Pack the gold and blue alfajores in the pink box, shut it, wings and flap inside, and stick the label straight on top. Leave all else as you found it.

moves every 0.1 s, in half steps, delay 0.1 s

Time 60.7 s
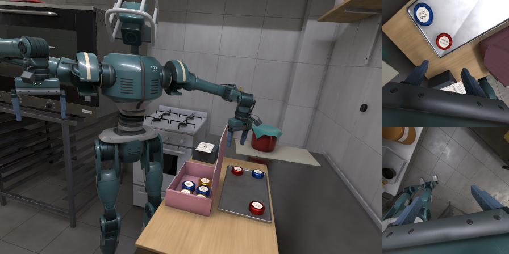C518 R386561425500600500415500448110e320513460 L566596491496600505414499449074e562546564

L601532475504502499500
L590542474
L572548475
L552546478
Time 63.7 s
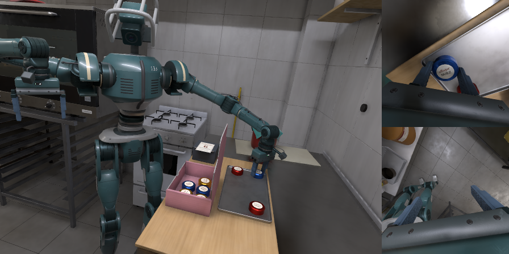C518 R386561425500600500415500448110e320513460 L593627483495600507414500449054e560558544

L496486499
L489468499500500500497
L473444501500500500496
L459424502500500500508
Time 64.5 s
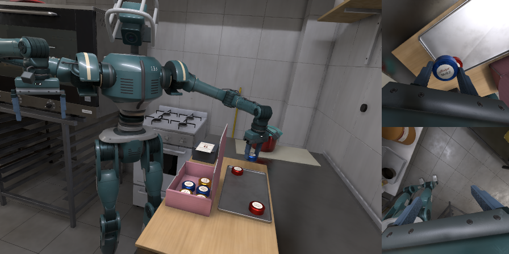C518 R386561425500600500415500448110e320513460 L580604484496600507414500449053e562552552

L434418517
L432422518
L425428516
L420432511e504478501
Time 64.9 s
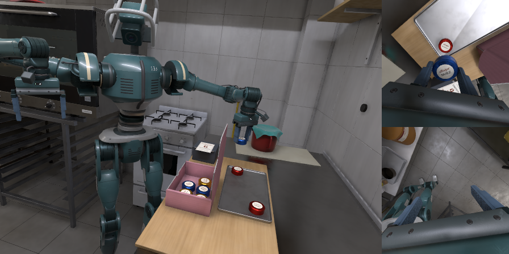C518 R386561425500600500415500448110e320513460 L566587488496600507414500449053e563547557

L413442500e506472484
L410456489e507468473
L407474469e508474450
L409494454501500504500e504484431
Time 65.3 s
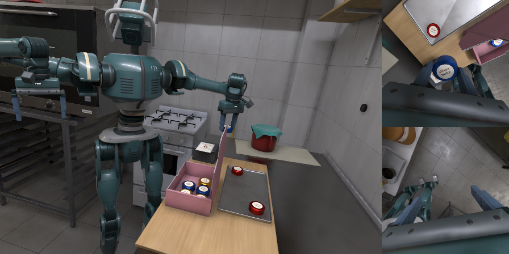C518 R386561425500600500415500448110e320513460 L547575487497600507414501449053e564541555

L418514441e498492416
L427528435e494504415
L433540433500500500500
L441550435
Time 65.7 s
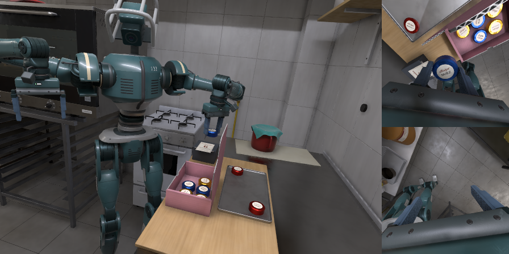C518 R386561425500600500415500448110e320514460 L530579474496600508414500449053e564539538

L447564440
L455576448
L465584460
L474584472
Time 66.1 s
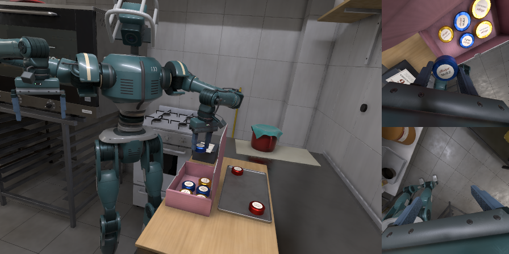C518 R386561425500600500415500448110e320514460 L519594461496600508414500449053e560547523

L484566486
L493544496
L498522499
hold
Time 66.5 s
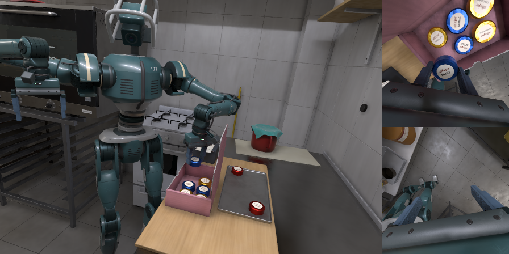C518 R386561425500600500415500448110e320514460 L516607459496600508414500449053e557554519

hold
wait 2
L501510502
L501526502
L503548503
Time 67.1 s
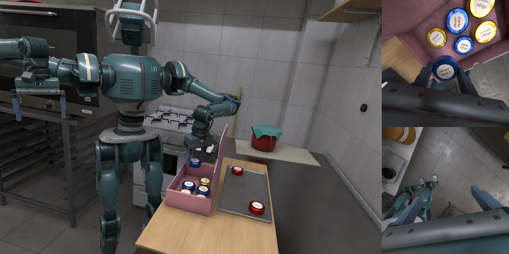C518 R386561425500600500415500448110e320514460 L516608459496600507414500449053e556554520

L505560503
L503558503
L501552504
L501540502e494510502
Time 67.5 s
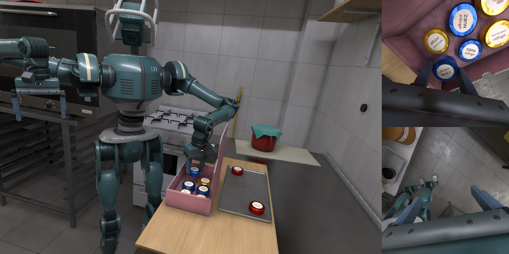C518 R386561425500600500415500448110e320514460 L516619459495600508414500449053e555559521

L501530502e496504501
L500522500
L500516500
L500510500
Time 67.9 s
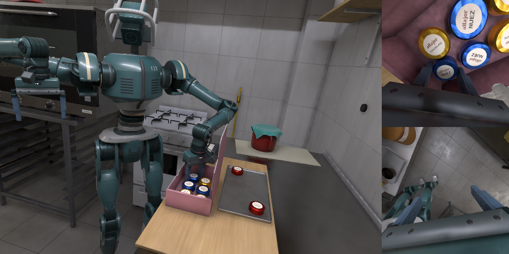C518 R386561425500600500415500448110e320513460 L516627460496600508414500450053e554561521

L500510500
hold
hold
hold
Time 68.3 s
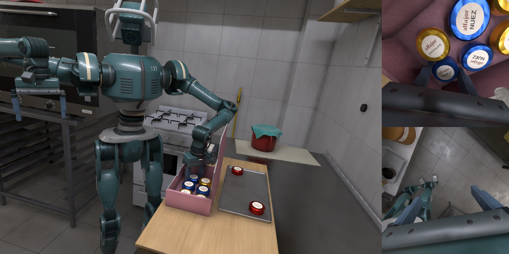C518 R386561425500600500415500448110e320513460 L516628459496600508414500450052e554562521

L501502502500500500511
hold
L500500500
hold
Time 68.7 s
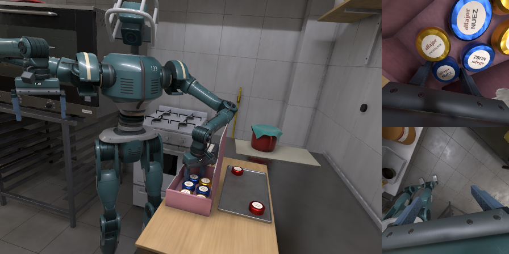C518 R386561425500600500415500448110e320513460 L516629460496600508414500450063e554562521

L499496498
L503484495
L504466493
L507440488
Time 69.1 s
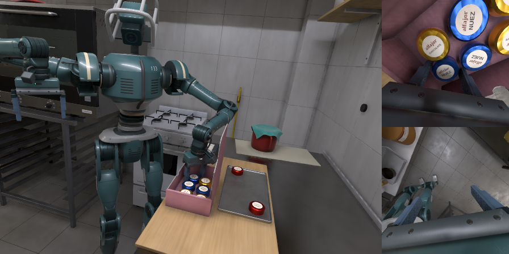C518 R386561425500600500415500448110e320513460 L517626459496600508414500450063e554562521

L508416483
L501402489
L492398502
L485400512e510456491
